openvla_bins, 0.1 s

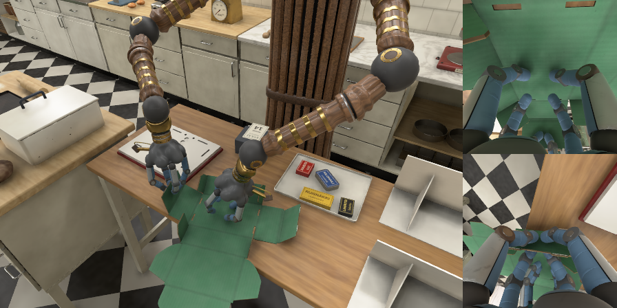R -201 115 1076, 10 89 45, 88 -28 37, 14, tips 0 -17 177, 16 -1 176, -1 16 176, -17 0 177. L -28 182 1076, -32 65 69, 42 75 -51, 54, tips 0 37 178, 37 0 179, 0 -37 179, -37 0 179. Base. Camera 863, -3 -76 -65

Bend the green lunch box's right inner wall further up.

128 128 128 128 128 128 38 128 128 128 128 128 128 128 128 128 128 128 128 128 128 128 128 128 128 84 128 128 128 128 128 128 128 128 128 128 128 128 128 128 128
